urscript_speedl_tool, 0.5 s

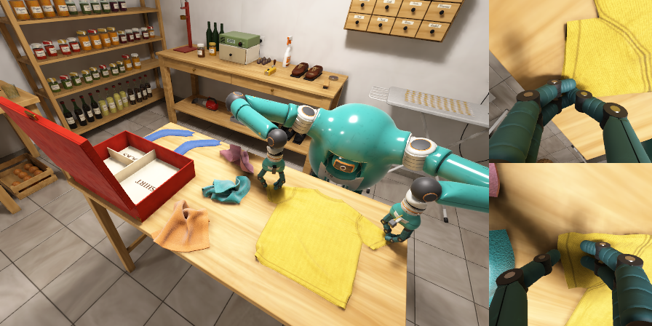R 146 686 705, 2 100 0, 100 -2 -6, 26, tips 0 -22 145, 12 21 147, -12 21 146. L 548 685 469, 0 100 0, -45 0 90, 0, tips 0 2 143, 12 -1 145, -12 0 145. Base. Camera 714, 3 63 78, 100 -5 0

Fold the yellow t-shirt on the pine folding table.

speedl(in_tool([-0.028, 0.010, -0.021, 0.00, 0.00, 0.18]), a=5) # right
rq_move(202) # right
set_thumb([0.000, 0.000, 0.000]) # right
set_index([0.000, 0.000, 0.000]) # right
set_middle([0.000, 0.000, 0.000]) # right
speedl(in_tool([0.008, 0.003, -0.008, 0.00, 0.00, 0.00]), a=5) # left
rq_move(197) # left
set_thumb([0.000, 0.049, 0.008]) # left
set_index([0.000, -0.047, 0.007]) # left
set_middle([0.000, -0.048, 0.006]) # left
set_base([0.000, 0.000, 0.000])
